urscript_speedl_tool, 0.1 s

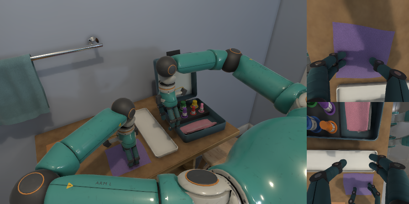R 33 496 628, 1 100 0, 48 -1 -88, 53, tips 0 -36 145, 12 35 147, -12 35 147. L -124 570 527, -7 99 13, -47 -14 87, 55, tips 0 36 145, 12 -36 147, -12 -37 147. Camera 593, -3 54 84, 100 5 0

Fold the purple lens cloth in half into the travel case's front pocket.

speedl(in_tool([-0.054, 0.005, 0.014, 0.00, 0.00, 0.00]), a=5) # right
rq_move(146) # right
set_thumb([0.000, 0.000, 0.000]) # right
set_index([0.000, 0.000, 0.000]) # right
set_middle([0.000, 0.000, 0.000]) # right
speedl(in_tool([0.008, 0.007, -0.031, 0.00, 0.00, 0.00]), a=5) # left
rq_move(131) # left
set_thumb([0.000, 0.000, 0.000]) # left
set_index([0.000, 0.019, -0.006]) # left
set_middle([0.000, 0.000, 0.000]) # left
